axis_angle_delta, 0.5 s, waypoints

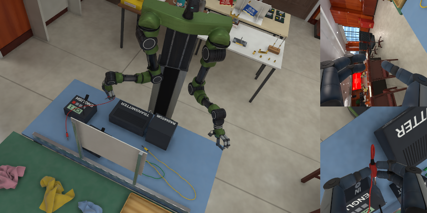R 180 -434 123, 18 18 -97, 64 72 25, 8, tips 0 -13 128, 12 12 130, -12 12 130. L 530 432 287, 88 41 -26, -24 -11 -97, 32, tips 0 25 130, 12 -24 131, -12 -24 130. Base. Camera 1356 -99 1631, -62 4 -78, -14 98 16

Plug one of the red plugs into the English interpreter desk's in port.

right position: -0.8 -3.5 -7.2; rotation: 0.16 -0.06 0.99 6.1; gripper: 0.0; thumb: 0.0 0.9 -0.5; index: 0.0 -0.8 -0.4; middle: 0.0 -0.7 -0.4
left position: 0.0 0.0 0.0; thumb: 0.0 0.0 0.0; index: 0.0 0.0 0.0; middle: 0.0 0.0 0.0
base: 0.0 0.0 0.0
